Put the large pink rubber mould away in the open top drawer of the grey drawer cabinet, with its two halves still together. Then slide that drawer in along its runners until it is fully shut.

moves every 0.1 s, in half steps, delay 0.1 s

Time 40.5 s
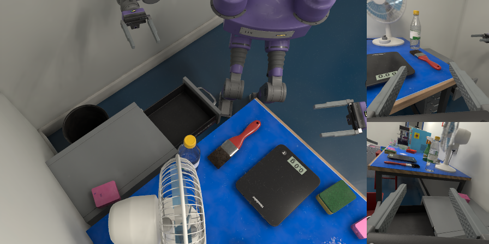C564 R468712431539507408409487460080e506637490 L604711359401507489488481597080e647648446

hold
R497506483497506499500
R493514456494514501500
R488522428489522502500
R484528410486530499500
R481532400485534497500
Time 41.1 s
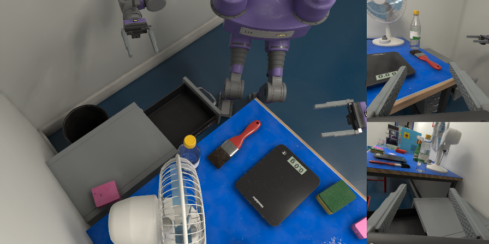C564 R465716418525500403404484475080e503641484 L604711359401508489488481597080e647648446

R479532397488534495500
R480534396491534493500
R480536396494534490500
R480536396497534488500
R480538396501532486500
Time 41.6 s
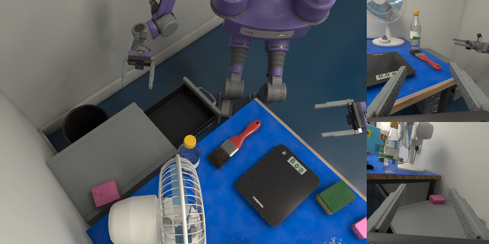C564 R460725389495492401401491506080e504651468 L604711359401508489488481597080e647648446

R481538397504532484500
R480540398509534483500
R481540400510534482500
R483540403515532482500
R483540408518532483500
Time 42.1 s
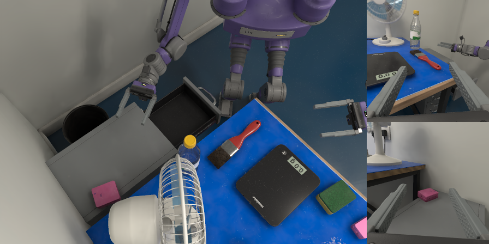C564 R455736362466503406406504534080e513655456 L604711359401508489488481597080e647648446

R483538412520530483500
R484538417520528483500
R484536421522528482500
R486536425525528483500
R489536425525526483500
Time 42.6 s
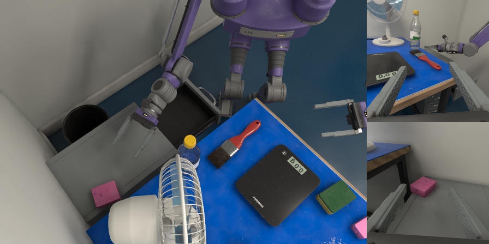C564 R451746340445527421420509559080e521659449 L604711359401508489488481597080e647648446

R488532428524524486500
R489532434526522485500
R492528442524520486500
R494524450522518490500
R496518461517514493500
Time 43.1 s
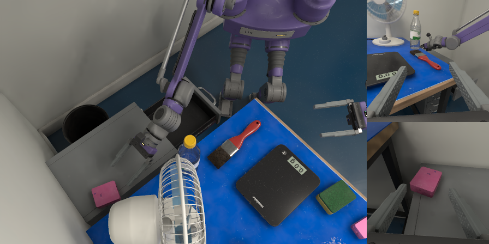C564 R448754323436550442434503575080e523671441 L604711359401508489488481597080e647648446

R496514470512510493500
R497508483509506495500
R500504493
hold
hold
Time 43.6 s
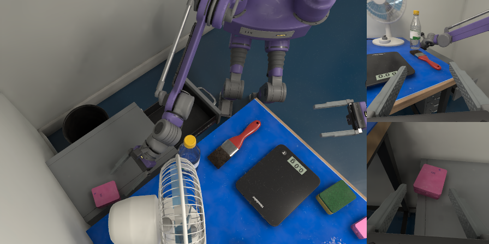C564 R448756319435556449438500578080e523678438 L604711359401508489488481597080e647648446

R497502499
R491512493
R484526489500502500500
R480534486
R480534486500502500500
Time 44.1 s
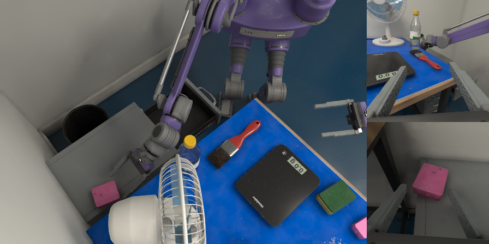C564 R445761317435556449438500579080e521684437 L604711359401508489488481597080e647648446

R483528487
R487524489
R490518492
R492512495
R493506504
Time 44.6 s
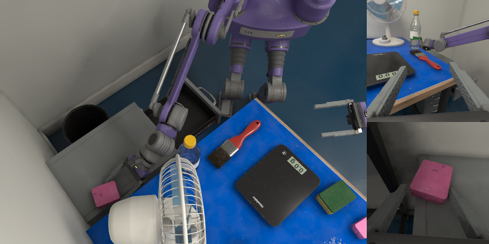C564 R442767314435556450439500579080e519694435 L604711359401508489488481597080e647648446

R491502512
R491500519500496500500
R492500521500494500500
R491500524500492500500
R493500523500492500500
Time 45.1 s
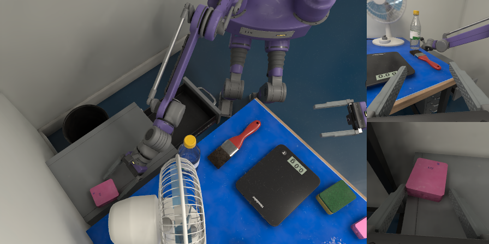C564 R440767319437556447436500576080e518688437 L604711359401507489488481597080e647648446

R493500520500494500500
R495500512
R497500506
R499500503
hold
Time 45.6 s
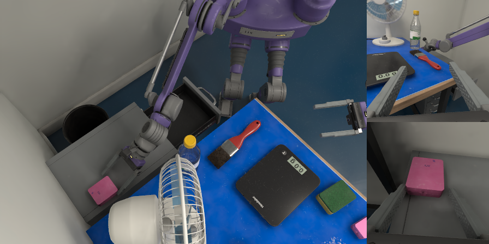C564 R438767322438556445433500575080e517684438 L604711359401507489488481597080e647648446

hold
R497500490
R491500480502502499500
R481500472
R473500470502504499500
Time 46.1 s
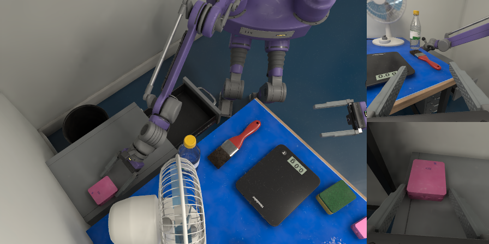C564 R436767319438557446434500575080e516690437 L604711359401508489488481597080e647648446

R471500475
R478500483
R488500491
hold
hold
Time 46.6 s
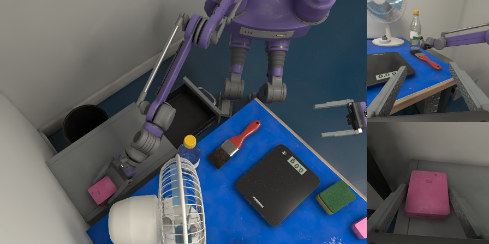C564 R432767314437557447435500576080e514700437 L604711359401508489488481597080e647648446

hold
R500500500500500500460
R500500500500500500460
R500500500500500500460
hold
R500500500500500500460
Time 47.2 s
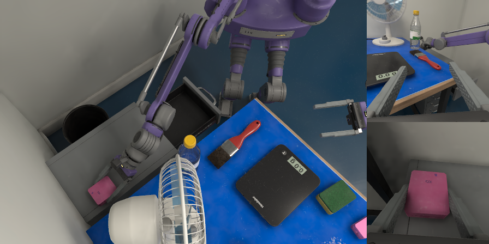C564 R432767314437557447435500576068e514700437 L604711359401508489488481597080e647648446

R500500500500500500490
R501490502500500500490
R504470502500500500490
R510448513500502500500
R522432529500506500500
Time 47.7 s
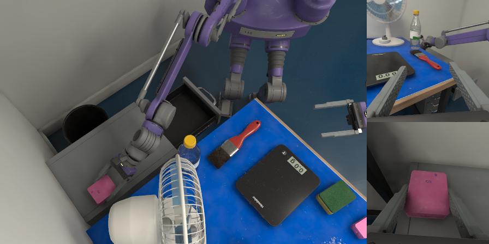C564 R433761316437557447436500577068e515693437 L604711359401508489488481597080e647648446

R535440551500512500500
R547464577500518500500
R555486590500522500500
R557498597500524500500
R558504598502524499500
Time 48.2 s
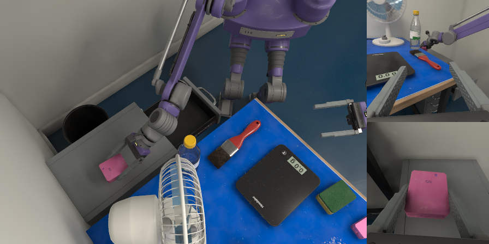C564 R445753336430557458449500586068e524666443 L604711359401507489488481597080e647648446

R558506598502524499500
R558506598500524500500
R558506598500526500500
R557508597502526499500
R557508597502524499500
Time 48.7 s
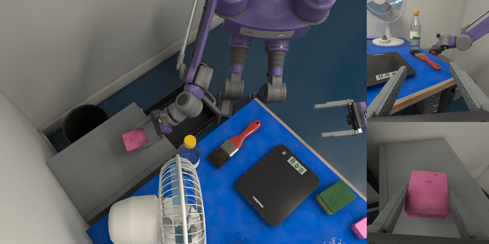C564 R460754362422557474469501595068e533653450 L604711359401507489488481597080e647648446

R559508597500524500500
R559506600501526502500
R558508598503524501500
R557512594502524499500
R551526583500522500500
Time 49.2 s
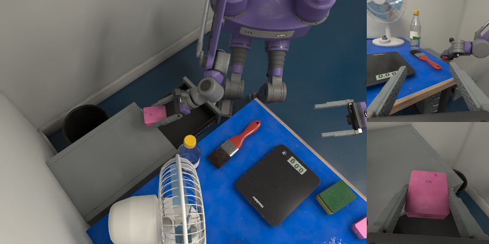C564 R476757389418557491489500599068e540646454 L604711359401508489488481597080e647648446

R540544565500518500500
R525556539502512499500
R511556519
R506542506
R503520501
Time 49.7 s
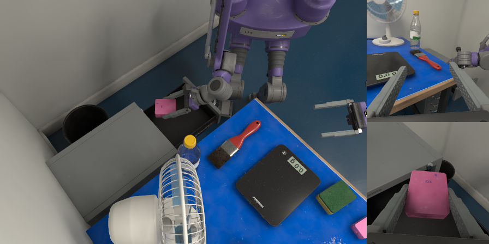C564 R482769399418557499498500600068e541653448 L604711359401508489488481597080e647648446

hold
hold
hold
R500530500
R500562500
R499572498
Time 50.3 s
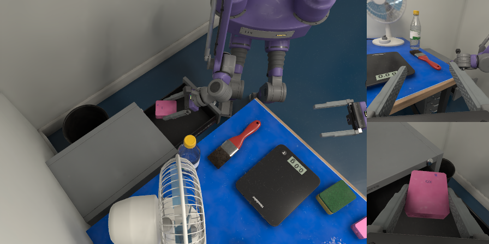C564 R482774399418557499498500600068e540659444 L604711359401507489488481597080e647648446

R502568499
R503560501
R502550499
R500536500
R500526500
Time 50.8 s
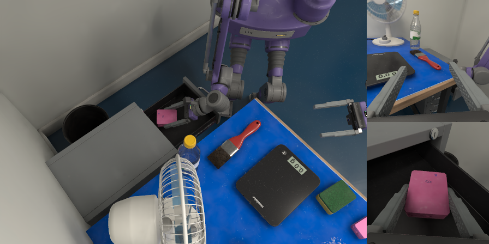C564 R482790398418557499498500600068e539672437 L604711359401508489488481597080e647648446

R500516500
R500508500500500500512
hold
hold
hold
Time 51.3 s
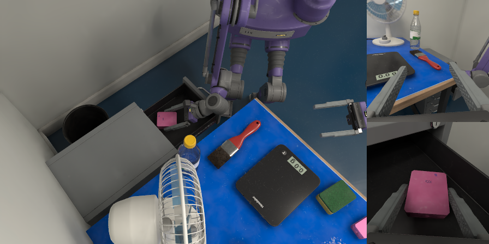C564 R482793398418557499498500600080e539674436 L604711359401508489488481597080e647648446

hold
hold
R509476499 L489514525500502496500
R516448500 L475530552498504489500
R524426502 L462540573497506483500
R525414504 L456546584498506480492
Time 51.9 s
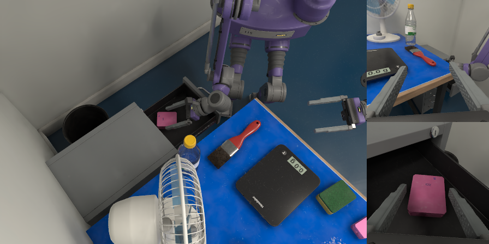C564 R485784398418557499498500600080e541665440 L599717368401514491489483598080e645644449

R515408505 L453552590498508480500
R497406511 L450554589497508479479
R473412521 L447554587497508479500
R452420528 L445552584497508479487
R437432530 L440554579495508480500
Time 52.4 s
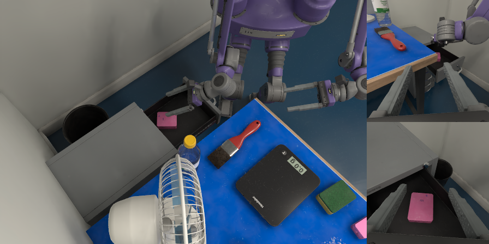C564 R482760403418558499499500600080e542645455 L585731392405532497492488599046e639637457

R429440533 L435554575495508480488
R429444533 L430554571497508479500
R432448531 L427554566496508477487
R440456528 L424554561494508478500
R449464523 L421554556495508480488
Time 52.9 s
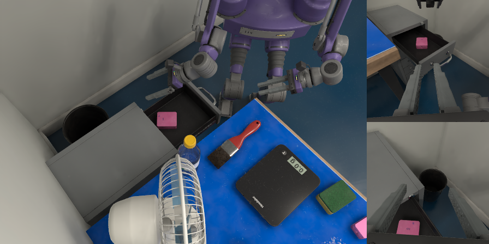C564 R464745411418558499498500600080e538635469 L566746410413550501498493600021e631636460

R459472517 L417552551495508480500
R470478513 L414552548495508480492
R483488507 L414552543495508480500
R495496503 L414554539495508480500
L420560533495506484500
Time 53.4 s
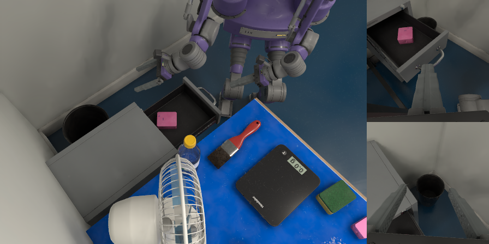C564 R457740414418558499498500600080e537632473 L543760423424565505504498600000e617640458

L428566528496504486500
L444568519497504490500
L460566512497502495500
L478558506
L488544503
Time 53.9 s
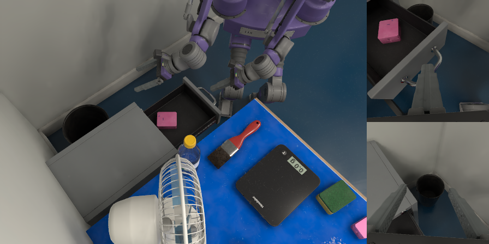C564 R457741414418557499498500600080e537632473 L529778427429570504507500600000e603652451

L494524501
L498508501
hold
hold
L488500488
L475500477
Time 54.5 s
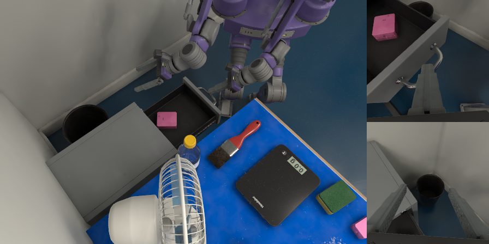C564 R457741414418557499498500600080e537632473 L528781427429570505507500600000e601655450

L466500469500498500500
L461500465501494502500
L451500459500488504500
L441500451500484507500
L435500445499482510500
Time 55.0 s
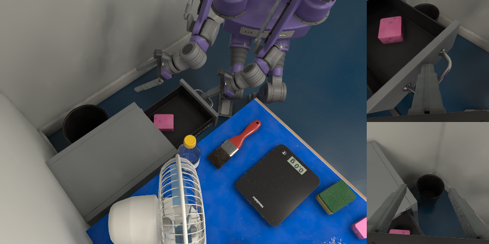C564 R457740414418557499498500600080e537632473 L517781418428569501501500600000e598659449

L433500442499482510500
L432500440499480510500
L432500440498480508500
L432500440498480508500
L432502440498480508500
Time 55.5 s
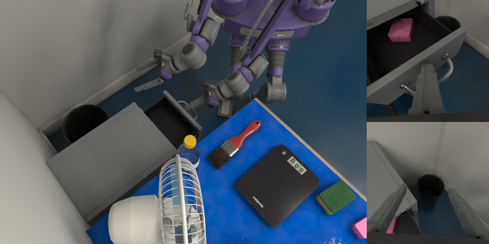C564 R457740414418557499498500600080e537632473 L499781403423563487483500599000e591667448

L435502441498482508500
L437500444498482508500
L443500450498484508500
L450500458498486508500
L459500466499488505500
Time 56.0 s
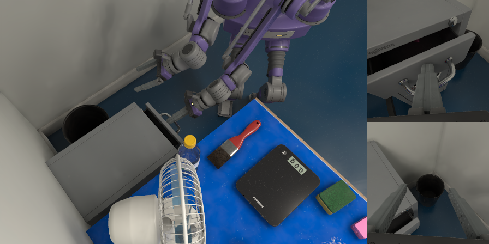C564 R457741414418557499498500600080e537632473 L482781388422557474468500595000e584677448

L467500471498490504500
L475500477499494503500
L482500485499496503500
L490500492
hold
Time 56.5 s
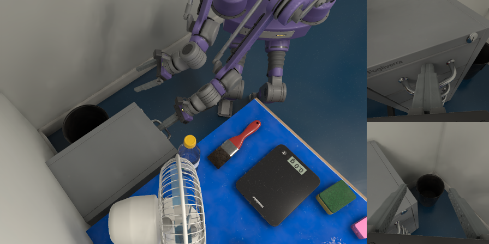C564 R457740414418557499498500600080e537632473 L476781382423555468461500592000e582681448

hold
L511486510
L526470524500500500527
L541458538
L549454543500500500540
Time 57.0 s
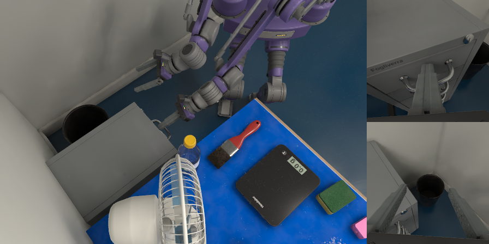C564 R457741414418557499498500600080e537632473 L479777385423555468461500592000e585673450

L548456542500500500540
L542460536500500500540
L534466531500500500540
L529472525500500500537
L517484513
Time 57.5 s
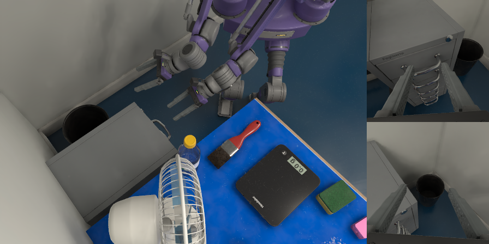C564 R457741414418557499498500600080e537632473 L491766395423555467461500592065e591659454

hold
L500500500
hold
hold
hold
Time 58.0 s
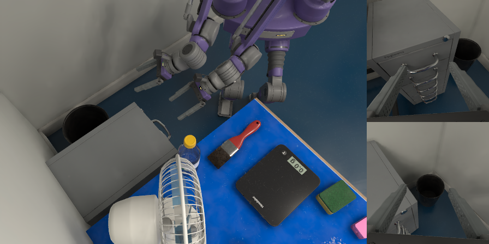C564 R457741414418557499498500600080e537632473 L492765397423555467461500592080e592658454

hold
hold
hold
hold
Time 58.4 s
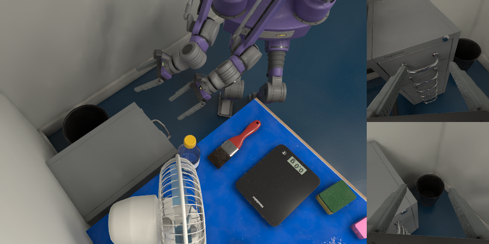C564 R457741414418557499498500600080e537632473 L492765397423555467461500592080e592658454

hold
hold
hold
hold
hold
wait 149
done
